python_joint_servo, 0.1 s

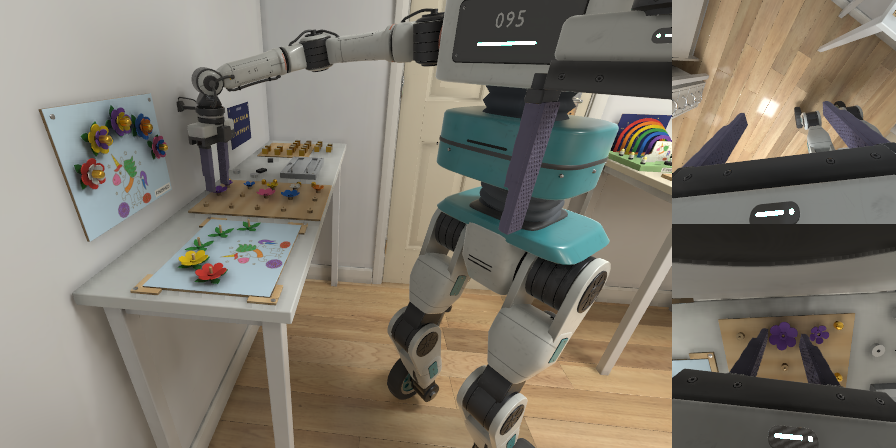R joints 80 65 -94 65 -91 74 -130, 497 -542 41, 3 -4 -100, -76 -65 0, 53. L joints -34 128 38 119 116 -73 48, 385 275 217, 0 0 -100, 0 -100 0, 128. Torso joints 372. Base. Camera 686 353 352, -49 -75 -45, -84 54 2
right.servo_j([1.397, 1.134, -1.644, 1.140, -1.585, 1.298, -2.265])
right.gripper.move(0.053)
left.servo_j([-0.602, 2.237, 0.659, 2.069, 2.028, -1.278, 0.834])
left.gripper.move(0.128)
torso.move(0.372)
base.move(0.000, 0.000, 0.000)

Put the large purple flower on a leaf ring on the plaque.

right.servo_j([1.378, 1.125, -1.646, 1.130, -1.583, 1.275, -2.266])
left.servo_j([-0.601, 2.236, 0.658, 2.070, 2.027, -1.278, 0.834])
